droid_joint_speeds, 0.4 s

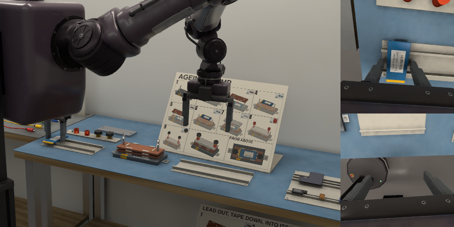R joints -31 127 28 121 -65 22 127, 410 -296 203, 0 0 -100, 31 -95 0, 110. L joints 97 72 -124 114 -64 -9 -35, 374 336 25, 0 0 -100, 26 -96 0, 55. Torso joints 731. Base. Camera -566 -924 549, 76 59 -27, 62 -78 4

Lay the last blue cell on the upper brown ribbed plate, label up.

[0.00, 0.00, 0.00, 0.00, 0.00, 0.00, 0.00, 0.00, 0.00, 0.00, 0.00, -0.01, 0.00, 0.01, 0.00, 0.65, 0.000, 0.000, 0.000, 0.000]
